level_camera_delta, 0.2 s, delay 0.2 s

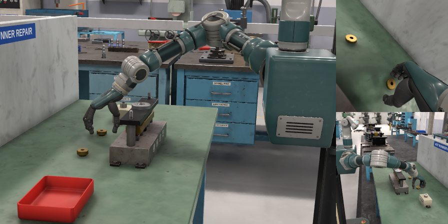R -201 428 1468, 0 100 -1, -99 0 -14, 59, tips 15 10 124, 21 83 125, 4 84 126, -13 84 122, -27 86 109. Base. Camera 450, 1 24 97, 100 -2 0

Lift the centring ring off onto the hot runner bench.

R520419482500509500509t500495501i500505500m500504500r500505500l500502500 B500500500
